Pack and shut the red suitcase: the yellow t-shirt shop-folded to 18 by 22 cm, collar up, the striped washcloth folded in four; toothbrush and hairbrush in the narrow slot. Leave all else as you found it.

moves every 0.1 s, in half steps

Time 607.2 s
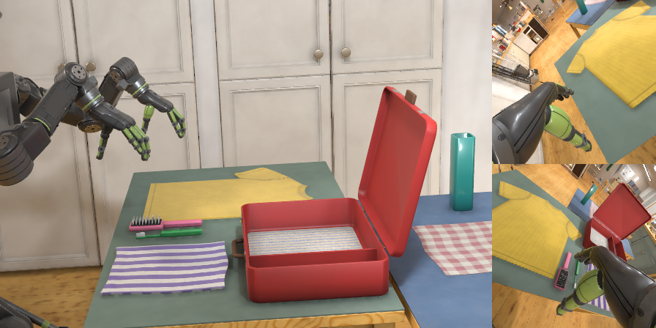C517 R415633707500600499600500492096t515488623i521606624m504606625r487607622l472604602e365615644 L425647813499600500400499508096t515512623i521394624m504394625r487393622l472396602e360640864

R498498500 L498498500t500499500i500501500m500501500r500501500l500501500
L506498494500508500500t500489501i500512501m500512500r500512500l500509505
L519498487500522500500i500513501
L525500483500530500500t500485501i500513501m500512500r500512500
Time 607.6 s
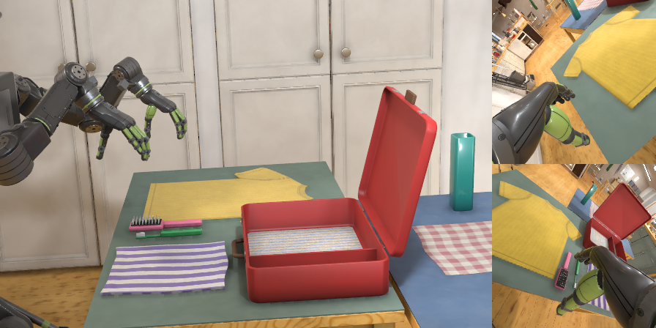C517 R415633707500600499600500492096t515488623i521606624m504606625r487607622l472604602e365615644 L428647812499600500402499518081t515502624i521406625m504405625r487404622l472403606e361640863

L527500483500532498500t500487500i500512500m500512500r500512500l501510504
L527498483500532498500t500487500i500511500m500512500r500512500l501511502
L527498481500532498500t500488500i500510500m500512500r500512500l500512502
L527500481500532500500t500488500i500511500m500512500r500512500l500511500
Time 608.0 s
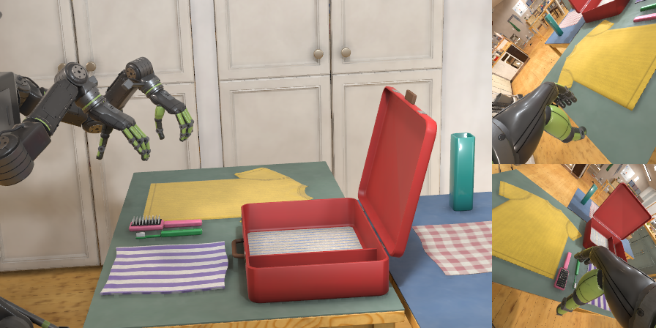C517 R415633707500600499600500492096t515488623i521606624m504606625r487607622l472604602e365615644 L433647808500600501408499539056t515488624i521418626m504417625r488417622l473416610e365640860

L527500481500532500500t500501500i500501500m500501500r500506500l500505500
L529498484498532498500t500490499i500506499m500502499r500506500l500505500
L527498483498532498500t500498500i500504500m500505500r500504500l500504500
L527500483500530500500m500505500
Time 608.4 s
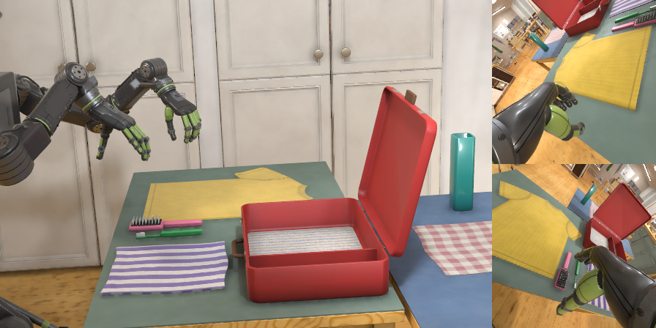C517 R415633707500600499600500492096t515488623i521606624m504606625r487607622l472604602e365615644 L441648804500600500422500563039t515480624i521426625m504424625r488426622l472424609e370639856

L527500481500530500500t500499500m500504500
L527500483500532498500t500491498i500505499
L527498483500532498500t502479495i500511497m500505498
L527498481500532500500t500495500i500503500m500502500
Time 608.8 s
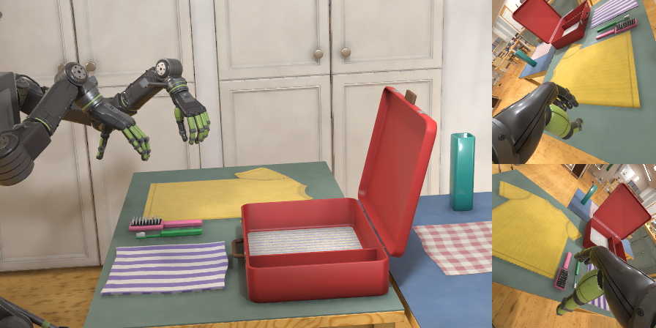C517 R415633707500600499600500492096t515488623i521606624m504606625r487607622l472604602e365615644 L447648801500600500439500579021t516468622i521434624m504429624r488427622l472425609e376637850

L527500481500532500500t500507502i500496501m500500501
L527500483500532498500
L527500483500530498500
L527498483500530500500
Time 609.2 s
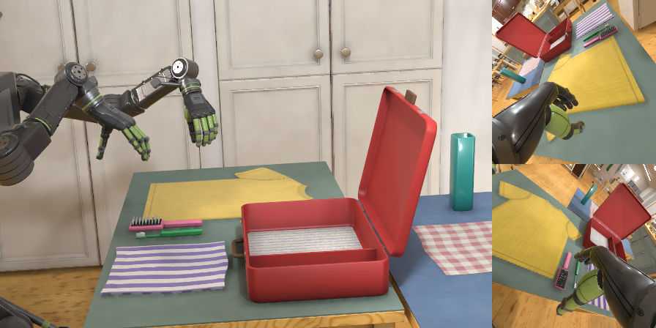C517 R415633707500600499600500492096t515488623i521606624m504606625r487607622l472604602e365615644 L454649797500600500460500592035t515478625i521428625m504427626r488427622l472425609e382632842

L527498483500532500500
L519498487500524498500
L508498494500510498500
hold
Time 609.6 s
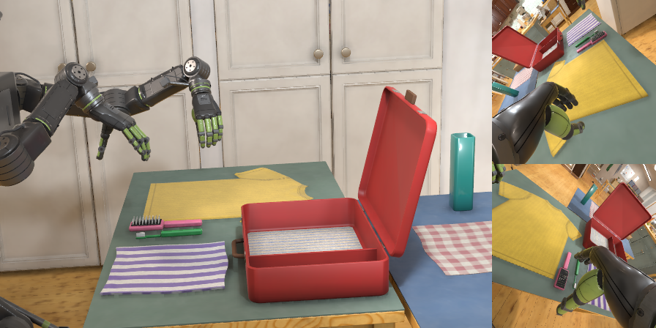C517 R416633707500600499600500492096t515488623i521606624m504606625r487607622l472604602e365615644 L457649795500600500473500596036t515478625i521428625m504427626r488427622l472425609e387627835

hold
hold
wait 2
L496496500
hold
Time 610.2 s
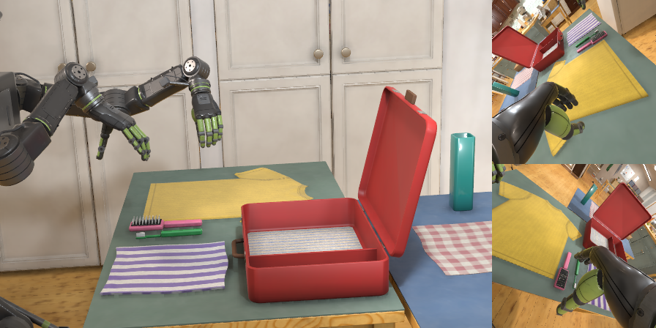C517 R416633707500600499600500492096t515488623i521606624m504606625r487607622l472604602e365615644 L457649795500600500473500596036t515478625i521428625m504427626r488427622l472425609e387627835

hold
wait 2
R496500506502498500500
R493504514504494502500
R491508524508490504500
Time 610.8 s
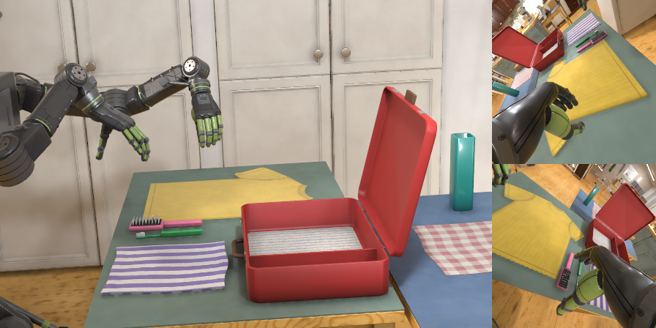C517 R415633709498600501600502495096t515488623i521606624m504606625r487607622l472604602e365616644 L457649795500600500473500596036t515478625i521428625m504427626r488427622l472425609e387627835

R488512533512486505500e500506502
R484516543516484507500e500506502
R479518551518482509500e504510506
R473518561522478509500e502514504
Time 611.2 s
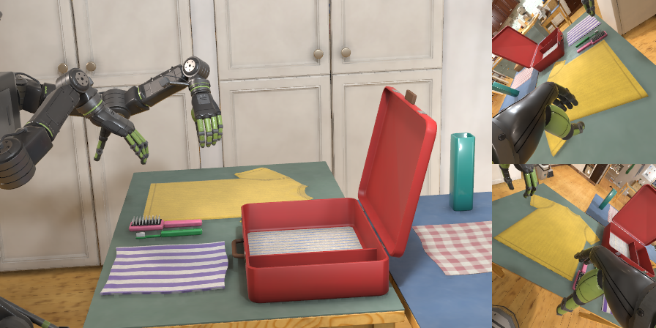C517 R411638720491599513599507509096t515488623i521606624m504606625r487607622l472604602e365618645 L457649795500600500473500596036t515478625i521428625m504427626r488427622l472425609e387627835

R464518570525474511500e502514504
R456514576531474516500e500516502
R450512579535474518500e502522508
R443504583539472518500e502520508
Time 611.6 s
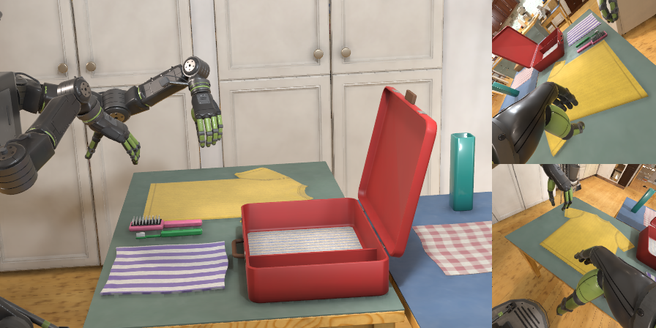C517 R402640735478593530595513528096t515488623i521606624m504606625r487607622l472604602e366621646 L457649795500600500473500596036t515478625i521428625m504427626r488427622l472425609e387627835

R435496585543472522500e500520504
R429486586549476527500e500526508
R425474584553478529500e499530510
R426462578554480531500e498530506
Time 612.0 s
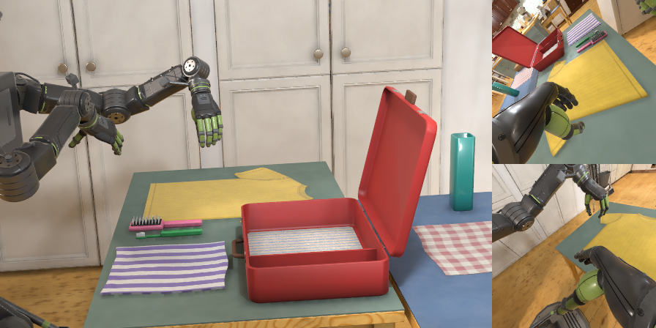C517 R385636757451568555583516553096t515488623i521606624m504606625r487607622l472604602e366626648 L457649795500600500473500596036t515478625i521428625m504427626r488427622l472425609e387627835

R428450570558484535500e497530510
R437436563560488541500e497532510
R447428551562494545500e495532510
R462422540562500547500e493534510
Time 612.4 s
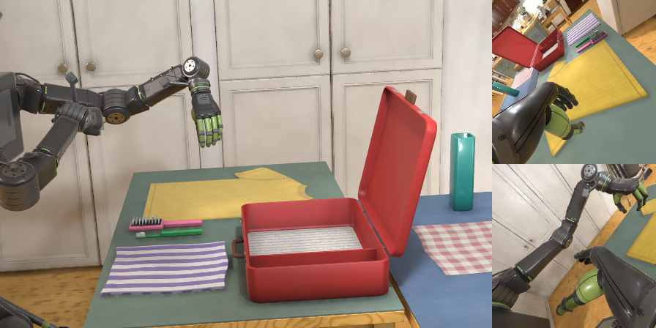C517 R372623770434528570575514565096t515488623i521606624m504606625r487607622l472604602e366632650 L457649795500600500473500596036t515478625i521428625m504427626r488427622l472425609e387627835

R480418529559506551500e493536512
R501422518557512557500e493536514
R522432507555516563500e491538514
R542446498551522565500e489538513
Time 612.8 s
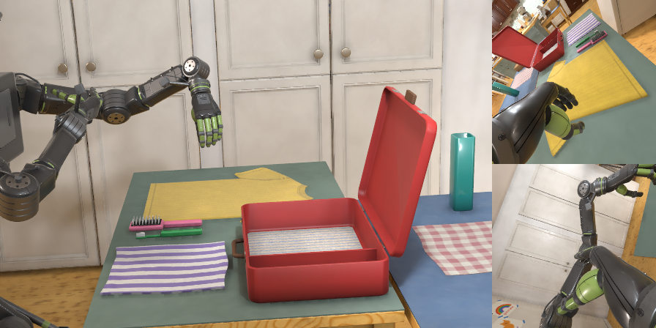C517 R374603775444462574574518565096t515488623i521606624m504606625r487607622l472604602e365639653 L457649795500600500473500596036t515478625i521428625m504427626r488427622l472425609e387627835

R561464491544526570500e489538515
R579482486540528580500e491536518
R595502483537526594500e497530524
R609518486536518608500e504522528
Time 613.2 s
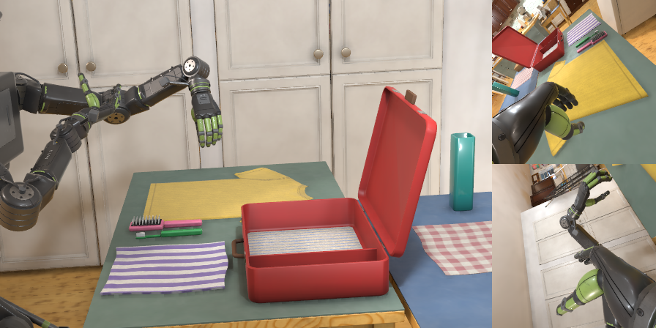C517 R395599771499422563565547560096t515488623i521606624m504606625r487607622l472604602e363646657 L457649795500600500473500596036t515478625i521428625m504427626r488427622l472425609e387627835

R611532490542510618500e516512535
R602542496545504623500e522504539
R586550503547502623500e526498539
R566556508548502619500e526492539
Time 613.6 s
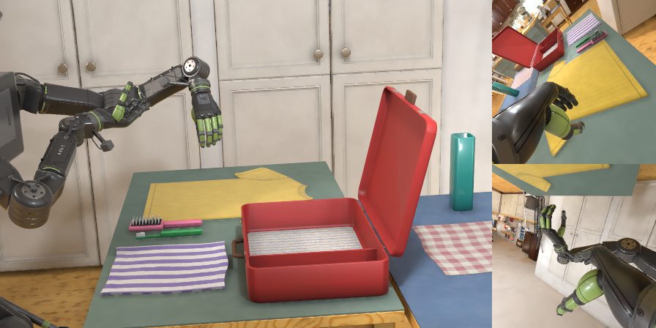C517 R419610770570438536514561578096t515488623i521606624m504606625r487607622l472604602e367648665 L457649795500600500473500596036t515478625i521428625m504427626r488427622l472425609e387627835

R545566512546504613500e526490537
R525572517542508608500e524490537
R505570522538510606500e522490539
R487566523535512602500e520490537
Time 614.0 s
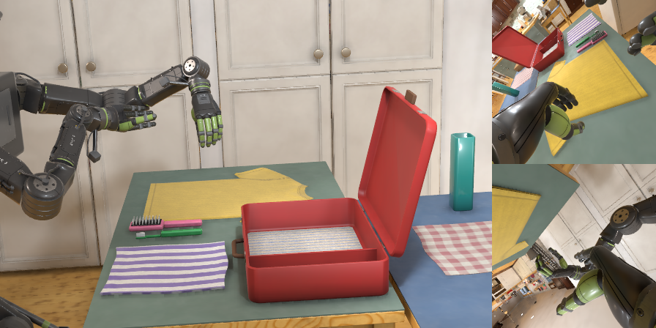C517 R425626773598493521483534592096t515488623i521606624m504606625r487607622l472604602e372646673 L457649795500600500473500596036t515478625i521428625m504427626r488427622l472425609e387627835

R471564522529514598500e518490535
R459558522523514591500e516490533
R449548521517514587500e514488531
R441540519514516581500e512488531
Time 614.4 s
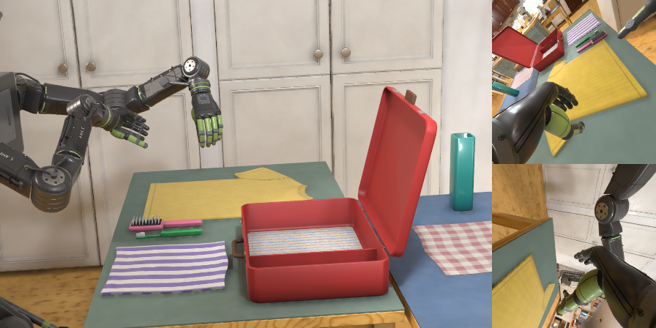C517 R416642778582556515480503598096t515488623i521606624m504606625r487607622l472604602e376644681 L457649795500600500473500596036t515478625i521428625m504427626r488427622l472425609e387627835

R437530517508516575500e512490531
R437522513504514568500e510492529
R437514509501514562500e509490525
R440508505497514554500e509490523
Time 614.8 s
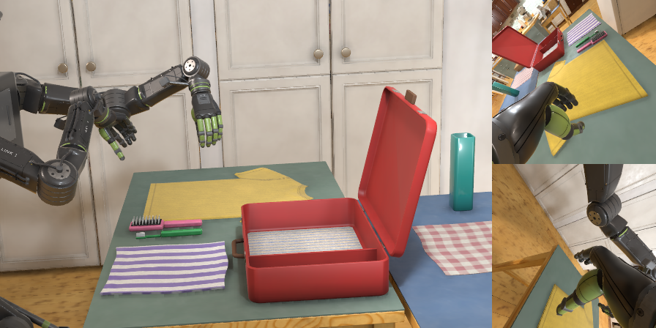C517 R400649781540591509495492600096t515488623i521606624m504606625r487607622l472604602e378642687 L457649795500600500473500596036t515478625i521428625m504427626r488427622l472425609e387627835

R444504503495512548500e507492520
R450500501496510542500e505494518
R456496500494508536500e505494516
R462496498494506530500e503496514
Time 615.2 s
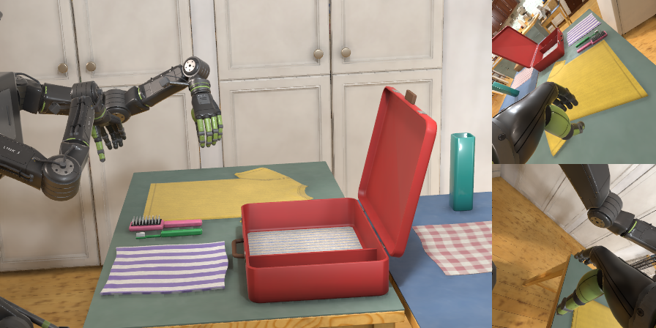C517 R389650781514599504504496600096t515488623i521606624m504606625r487607622l472604602e379640691 L457649795500600500473500596036t515478625i521428625m504427626r488427622l472425609e387627835

R470496498495506522500e503496510
R478496499495504516500
R484496497497502512500
hold
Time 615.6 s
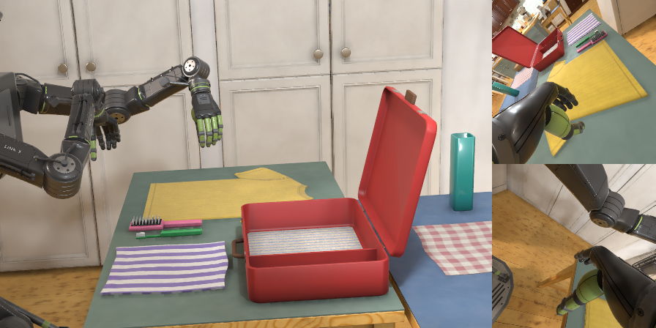C517 R384649781501600500507500600096t515488623i521606624m504606625r487607622l472604602e380640693 L457649795500600500473500596036t515478625i521428625m504427626r488427622l472425609e387627835

R496498498
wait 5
R496496496
hold
hold
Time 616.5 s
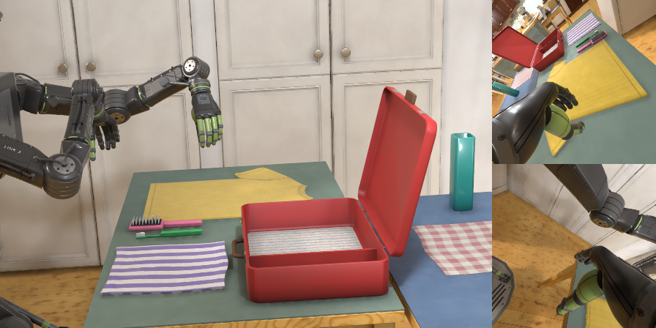C517 R384649781500600500508500600096t515488623i521606624m504606625r487607622l472604602e380640693 L457649795500600500473500596036t515478625i521428625m504427626r488427622l472425609e387627835

hold
B502500501
B509498504
B520495508
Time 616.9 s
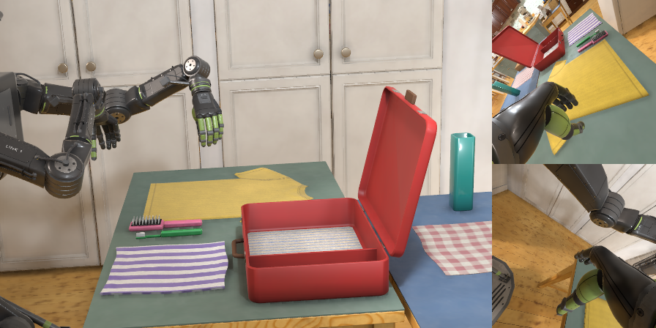C517 R385649781501600500507500600096t515488623i521606624m504606625r487607622l472604602e381640693 L458648796500600500472500596036t515478625i521428625m504427626r488427622l472425609e388627835

B532492513
R506500496500500502500 B542490517
B549488519
B553487521
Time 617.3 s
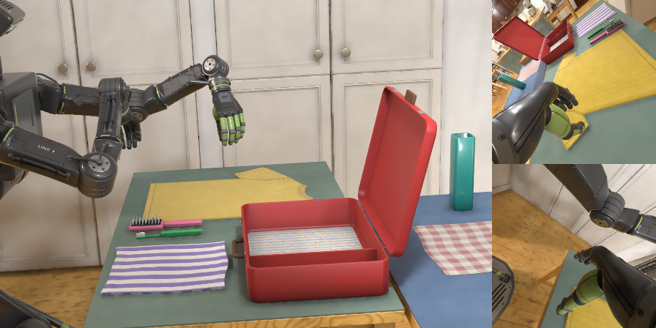C517 R403649779500600500501500600096t515488623i521606624m504606625r487607622l472604602e401640691 L476649798500600500467500594036t515479625i521428625m504427626r488427622l472425609e401627834

B553487521
B550488520
B545490518
B537492515
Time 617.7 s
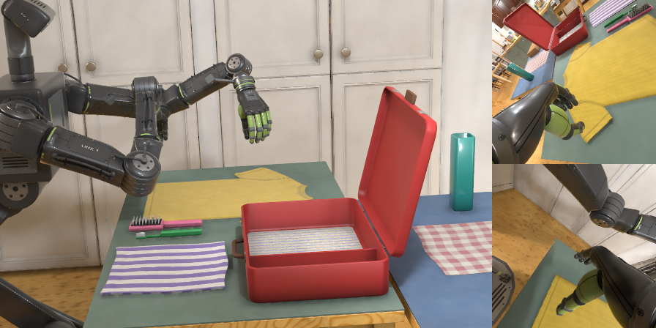C517 R422649779499600500495500600096t515488623i521606624m504606625r487607622l472604602e426640691 L494649802500600500461500592036t515479625i521428625m504427626r488427622l472425609e417627834

R496498499 L494496499 B527494511
B515496506
hold
hold
